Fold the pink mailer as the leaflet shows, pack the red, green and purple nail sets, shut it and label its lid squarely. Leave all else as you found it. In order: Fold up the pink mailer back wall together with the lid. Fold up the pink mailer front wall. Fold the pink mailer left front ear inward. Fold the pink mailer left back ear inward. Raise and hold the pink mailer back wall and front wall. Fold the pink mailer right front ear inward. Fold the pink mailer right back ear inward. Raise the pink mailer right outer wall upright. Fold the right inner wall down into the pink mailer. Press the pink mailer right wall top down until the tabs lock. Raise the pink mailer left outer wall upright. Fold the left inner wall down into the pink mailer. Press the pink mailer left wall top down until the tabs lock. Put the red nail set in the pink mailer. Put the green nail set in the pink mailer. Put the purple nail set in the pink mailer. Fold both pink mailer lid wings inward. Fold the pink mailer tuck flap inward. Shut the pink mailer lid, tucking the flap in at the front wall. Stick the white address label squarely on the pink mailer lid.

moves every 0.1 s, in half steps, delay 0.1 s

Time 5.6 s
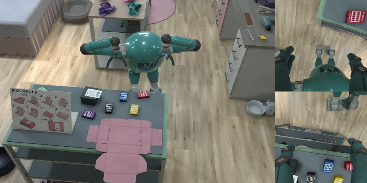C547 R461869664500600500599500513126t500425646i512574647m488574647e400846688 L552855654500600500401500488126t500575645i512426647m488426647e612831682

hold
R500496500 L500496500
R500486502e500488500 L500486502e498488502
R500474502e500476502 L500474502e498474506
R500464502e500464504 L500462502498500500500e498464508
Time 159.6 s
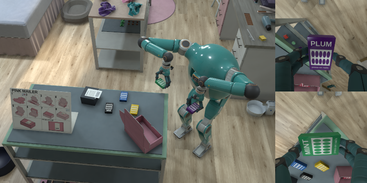C547 R549874619487598488565500424086t500446645i512549647m488549647e514829687 L601874559487598489565500424051t500533645i512465646m488466647e669796526

B507528495
B506524495
B505520496
B504516497
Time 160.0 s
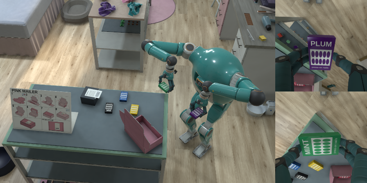C547 R554874610487598489564500423086t500446645i512549647m488549647e521829678 L606874548487598489564500423051t500533645i512465646m488466647e673796515

B502512498
B501507499
B501504499
B507505498
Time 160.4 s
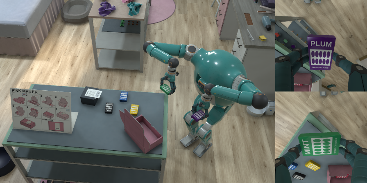C547 R556874606486598489564500423086t500446645i512549647m488549647e523829674 L608874544487598489564500423051t500533645i512465646m488466647e675796510

B519510496
B533518494
B543524492
B546526491
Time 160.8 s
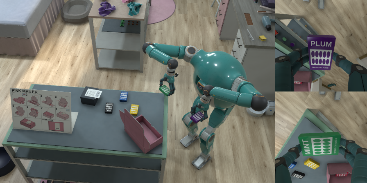C547 R553873600486598488563500422086t500446645i512549647m488549647e521829667 L604873538486598488563500422051t500533645i512465646m488466647e670796501

B543524491
B534518493
B522511496
hold
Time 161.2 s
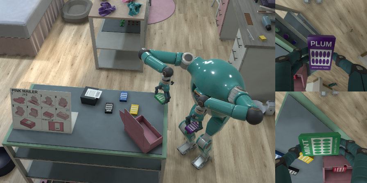C547 R544874581486598489561500421086t500446645i512549647m488549647e514829651 L593874518487599490561500421051t500533645i512465646m488466647e659796482

hold
hold
hold
hold
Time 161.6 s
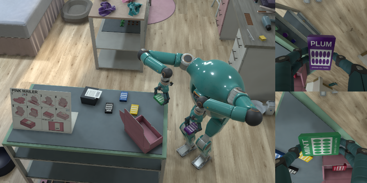C547 R543873581486598489561500421086t500446645i512549647m488549647e513829649 L592873517486598489561500421051t500533645i512465646m488466647e658796480

hold
hold
hold
hold
